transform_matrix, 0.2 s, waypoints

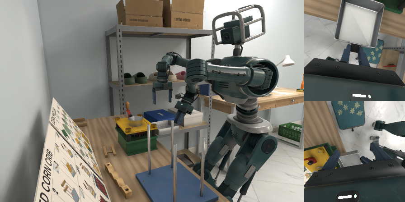R 433 -106 191, 0 -1 -100, -97 -26 0, 94. L 376 14 89, 48 14 -86, 28 -96 -1, 23. Base. Camera 670 1033 455, -15 -96 -22, -99 15 -2
right matrix: 0.259 -0.966 0.004 0.433 -0.966 -0.259 -0.006 -0.106 0.007 -0.002 -1.000 0.191; gripper: 0.094
left matrix: 0.831 0.277 0.482 0.376 0.237 -0.961 0.145 0.014 0.503 -0.006 -0.864 0.089; gripper: 0.023
base: 0.000 0.000 0.000

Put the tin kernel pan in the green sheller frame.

right matrix: 0.259 -0.966 0.001 0.433 -0.966 -0.259 0.003 -0.106 -0.002 -0.001 -1.000 0.191
left matrix: 0.830 0.261 0.493 0.378 0.225 -0.965 0.132 0.011 0.510 0.001 -0.860 0.051; gripper: 0.000
base: 0.000 0.000 -0.001
